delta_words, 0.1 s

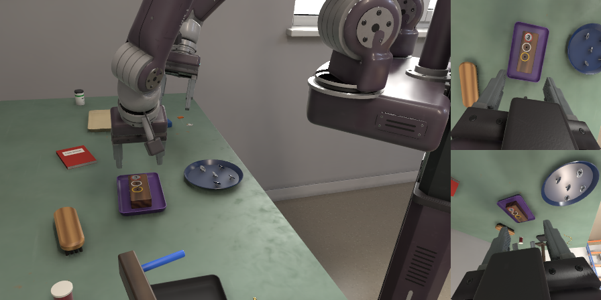R -111 307 888, -10 85 -52, 99 13 2, 60. L -152 351 668, -11 91 39, 96 0 29, 67. Camera 484, 3 44 90, 100 -6 0

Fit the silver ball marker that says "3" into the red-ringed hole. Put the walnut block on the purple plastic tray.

R right 0 L right 1 up 15 near 3 tipaway 0
